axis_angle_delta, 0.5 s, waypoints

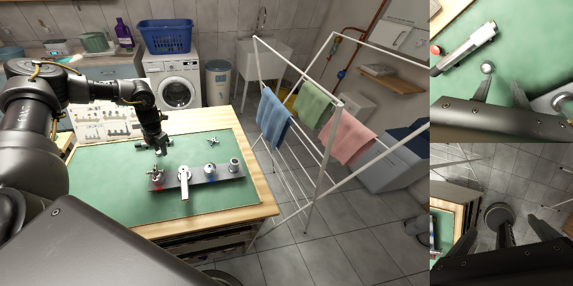R 334 -302 328, 0 0 -100, -43 -90 0, 110. L 477 473 73, 0 0 -100, -18 -98 0, 42. Base. Camera 122 36 650, 63 29 -72, 42 -91 0

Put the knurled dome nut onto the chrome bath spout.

right position: 0.7 0.3 -0.2; rotation: 0.25 0.58 0.77 0.6
left position: -0.7 0.7 0.1; rotation: -0.10 0.88 0.47 0.2
